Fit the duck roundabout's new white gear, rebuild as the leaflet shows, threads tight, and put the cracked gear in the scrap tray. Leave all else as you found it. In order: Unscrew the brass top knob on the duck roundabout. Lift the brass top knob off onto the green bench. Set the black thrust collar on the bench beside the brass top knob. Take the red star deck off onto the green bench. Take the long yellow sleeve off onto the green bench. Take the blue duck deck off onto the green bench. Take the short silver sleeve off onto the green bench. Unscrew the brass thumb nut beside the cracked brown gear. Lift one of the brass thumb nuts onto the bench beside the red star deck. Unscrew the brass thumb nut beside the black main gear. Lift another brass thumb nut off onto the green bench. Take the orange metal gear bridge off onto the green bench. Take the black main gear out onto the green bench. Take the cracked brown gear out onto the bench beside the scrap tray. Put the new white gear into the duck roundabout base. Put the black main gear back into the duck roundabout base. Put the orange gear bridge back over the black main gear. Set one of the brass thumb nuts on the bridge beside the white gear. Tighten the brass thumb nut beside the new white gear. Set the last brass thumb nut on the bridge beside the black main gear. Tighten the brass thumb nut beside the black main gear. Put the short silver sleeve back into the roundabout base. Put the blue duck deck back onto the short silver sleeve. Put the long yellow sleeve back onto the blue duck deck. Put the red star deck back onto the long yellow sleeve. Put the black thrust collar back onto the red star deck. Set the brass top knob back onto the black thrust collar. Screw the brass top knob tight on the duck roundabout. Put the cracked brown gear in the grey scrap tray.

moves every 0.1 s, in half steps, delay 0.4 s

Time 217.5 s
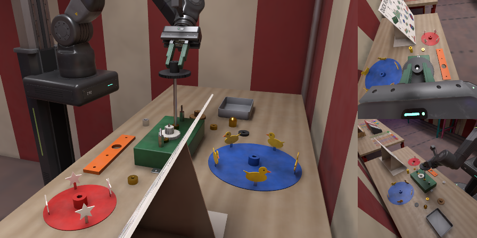C521 R498546458478567429404500529026e460440528

R499580502
R499560502
R497542500
R497532500
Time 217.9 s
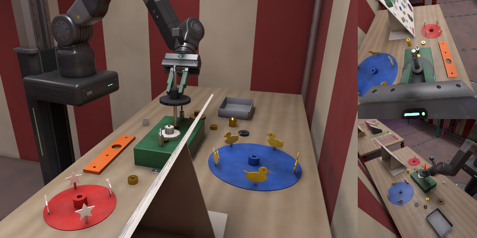C521 R498567458478567429404500529026e472452522

R499518502
hold
hold
R497500500500500500524
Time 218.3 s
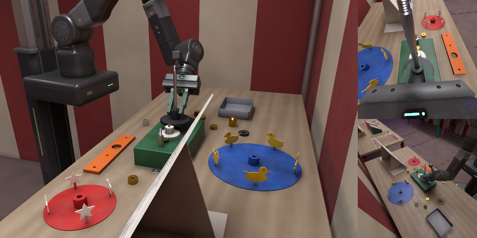C521 R498580458478567429404500529026e477459519

hold
hold
hold
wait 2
R501492506
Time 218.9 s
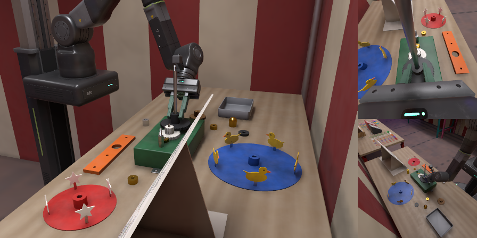C521 R498581458478567429404500529026e478460519

R506476519
R508460533
R509452544
R500452547503502500520
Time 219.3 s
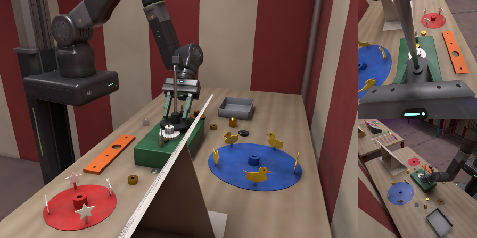C521 R498582458478567429404500529050e478460519

R472464544507502498500
R443476533510500497500
R422484512516502495500
R411490489525504493500
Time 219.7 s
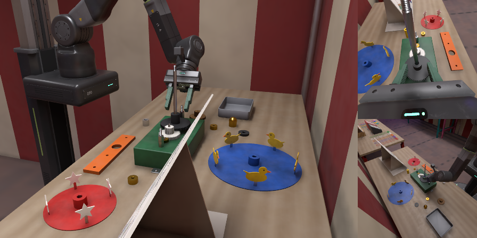C521 R500574466479567429404500529050e475453527

R411498462530506490500
R416508445533506489500
R419518438534506488500
R425526437534504488500
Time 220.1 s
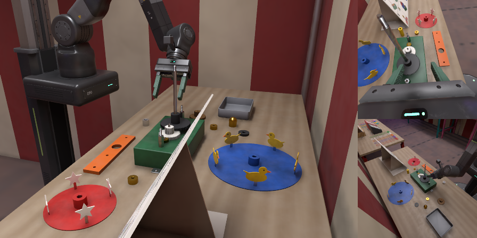C521 R488569471480574436405500530070e463443527

R431538439534502488500
R436552442534498488500
R442562444534496488500
R446568448533494489500
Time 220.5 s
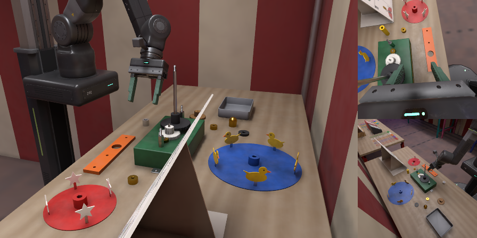C521 R470572459484589457406500534070e450439513

R453570453533494489500
R459566457530494490500
R471554471520496493500
R482538484512498497500
